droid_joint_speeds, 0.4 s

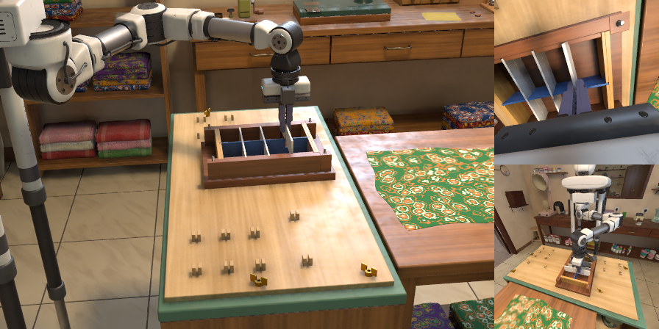R joints -61 94 91 95 86 89 -125, 763 129 102, 0 0 -100, 100 2 0, 3. Torso joints 604. Base. Camera 572 -1279 743, 6 88 -46, 100 -8 -2

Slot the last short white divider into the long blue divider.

[0.00, -0.03, 0.03, 0.00, 0.03, -0.03, 0.00, 1.00, 0.000, 0.000, 0.000, 0.000]
